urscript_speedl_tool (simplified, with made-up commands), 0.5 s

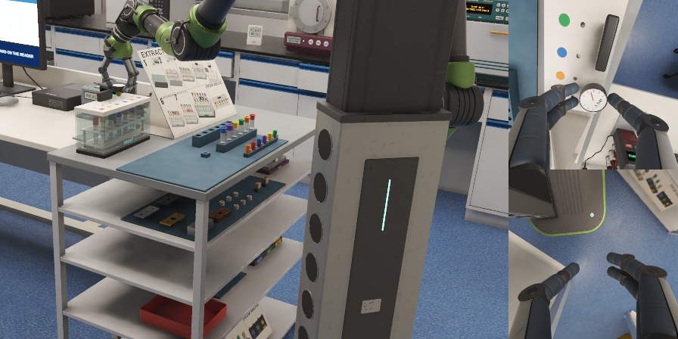R 410 722 1534, 0 100 0, -32 0 95, 39, tips 0 -29 145, 12 28 147, -12 28 147. L -391 405 1848, 1 100 0, -96 1 29, 41, tips 0 30 145, 12 -29 147, -12 -29 147. Base. Camera 1435, 2 33 94, 100 -7 0

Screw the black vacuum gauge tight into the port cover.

right: speedl(in_tool([0.000, 0.000, 0.000, 0.00, 0.00, 0.00]), a=5)
right: rq_move(175)
right: set_thumb([0.000, 0.000, 0.000])
right: set_index([0.000, 0.000, 0.000])
right: set_middle([0.000, 0.000, 0.000])
left: speedl(in_tool([0.003, 0.001, 0.000, 0.00, 0.01, -1.52]), a=5)
left: rq_move(170)
left: set_thumb([0.000, 0.000, 0.000])
left: set_index([0.000, 0.000, 0.000])
left: set_middle([0.000, 0.000, 0.000])
set_base([0.000, 0.000, 0.000])
